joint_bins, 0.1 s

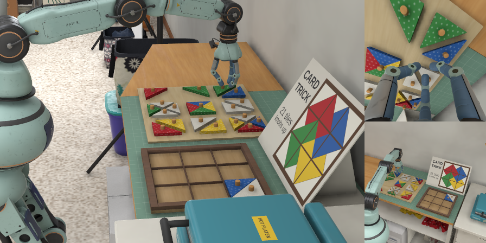R joints -11 68 29 -1 76 15, 696 142 75, 3 0 -100, 100 -6 3, 22, tips 0 -19 147, 16 9 147, -16 10 146. Torso joints 307. Base. Camera 244 -1797 842, 14 90 -42, 99 -14 2

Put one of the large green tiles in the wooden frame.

128 129 125 128 129 128 40 128 128 128 128 128 128 128 128 128 128 128 129 128
